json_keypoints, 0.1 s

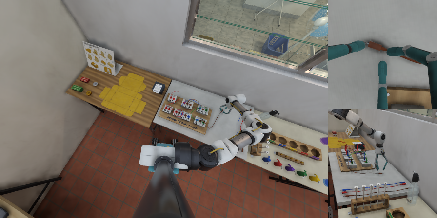R 505 -611 50, 2 -2 -100, -71 71 -3, 34, tips 0 -40 199, 14 7 199, -13 8 199. Base. Camera 32 -9 1207, 36 3 -93, 8 -100 -1
{"arm": {"points": [503.5, -608.2, 170.2, 524.4, -629.8, 51.0, 486.4, -591.7, 49.5], "thumb": [0.0, -39.6, 199.5], "index": [13.5, 7.5, 199.4], "middle": [-12.6, 7.8, 199.1]}, "base": [0.0, 0.0, 0.000]}

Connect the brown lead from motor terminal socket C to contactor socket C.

{"arm": {"points": [503.6, -607.3, 161.4, 525.5, -629.8, 42.5, 487.3, -591.5, 40.5], "thumb": [0.0, -39.3, 199.5], "index": [13.7, 7.6, 199.3], "middle": [-12.6, 8.5, 199.4]}}
